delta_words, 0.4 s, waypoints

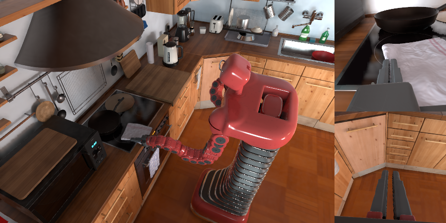R 605 1159 1715, 30 59 75, 93 0 -37, 8. L -297 1287 1046, -91 27 33, 34 1 94, 2. Camera 2206, -2 69 72, 100 3 0

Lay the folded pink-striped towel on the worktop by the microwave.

R right 0 open 1 L left 67 near 154 tipaway 0 close 2
